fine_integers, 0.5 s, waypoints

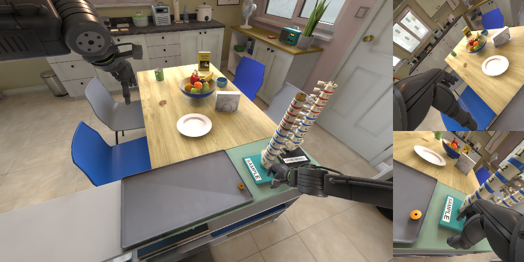R 395 -343 100, 1 10 -99, 97 -24 -1, 24, tips 12 14 104, 13 65 105, 5 36 62, -8 34 56, -18 33 50. L 556 119 434, 0 0 -100, -100 0 0, 81, tips 13 10 103, 18 -89 104, 3 -90 105, -11 -90 102, -24 -88 86. Base. Head -8 44. Camera 134 -13 663, 71 -10 -70, -14 -99 0
39500,-34300,9955,-24162,-18865,-1155,2416,1213,1388,10448,1287,6483,10548,538,3646,6193,-835,3356,5555,-1802,3289,4997,55593,11884,43433,-22218,22206,45,8060,1265,1036,10330,1773,-8906,10424,338,-8956,10524,-1054,-9009,10211,-2367,-8789,8573,0,0,0,-1393,7674

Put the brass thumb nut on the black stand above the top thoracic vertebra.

42149,-26485,5518,-24267,-19910,39,2427,1230,1394,10451,1290,6486,10546,539,3629,6122,-840,3402,5521,-1763,3291,4980,55552,11962,43455,-22228,22225,21,8060,1265,1036,10330,1774,-8906,10424,338,-8956,10524,-1054,-9009,10211,-2367,-8789,8573,3,-4,0,-1409,7668
